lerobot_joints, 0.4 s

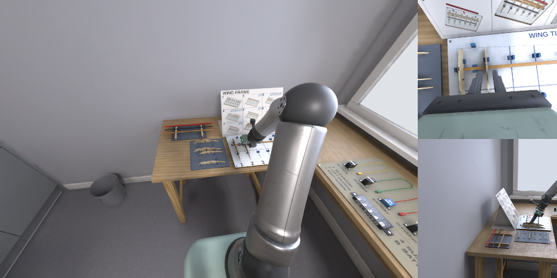R joints 25 29 5 114 35 12 127, 582 -162 888, 48 0 -88, 0 -100 0, 24. Torso joints 485. Base. Camera 14 140 1501, 72 -9 -69, -12 -99 0
{"j1.pos": 24.8, "j2.pos": 29.2, "j3.pos": 5.3, "j4.pos": 113.9, "j5.pos": 34.9, "j6.pos": 12.4, "j7.pos": 126.7, "grip.pos": 22, "t1.pos": 484.8, "forward.pos": 0.0, "left.pos": 0.0, "turn_left.pos": 0.0}

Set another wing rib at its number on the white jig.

{"j1.pos": 23.7, "j2.pos": 25.0, "j3.pos": 3.6, "j4.pos": 112.2, "j5.pos": 32.3, "j6.pos": 20.2, "j7.pos": 125.2, "grip.pos": 13, "t1.pos": 484.8, "forward.pos": 0.1, "left.pos": 0.0, "turn_left.pos": 0.0}
